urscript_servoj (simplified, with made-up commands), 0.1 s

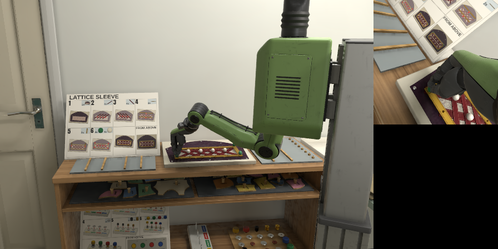R joints 6 22 111 -82 35, 504 -314 54, 6 -3 -100, 86 -51 7, 0, tips 15 45 123, 25 52 126, 5 50 124, -10 42 57. Torso joints 750. Base. Camera -37 891 548, 37 -89 -27, -92 -38 0
servoj([0.1059, 0.3854, 1.9315, -1.4368, 0.6175])
rq_move(255)
set_thumb([0.015, 0.045, 0.123])
set_index([0.025, 0.052, 0.126])
set_middle([0.005, 0.050, 0.124])
set_ring([-0.010, 0.042, 0.057])
set_torso([0.750])
set_base([0.000, 0.000, 0.0000])

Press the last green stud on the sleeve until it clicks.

servoj([0.1226, 0.3774, 1.9180, -1.4671, 0.6050])
set_thumb([0.016, 0.051, 0.121])
set_index([0.023, 0.047, 0.124])
set_middle([0.005, 0.047, 0.123])
set_torso([0.749])
set_base([0.000, 0.000, 0.0001])
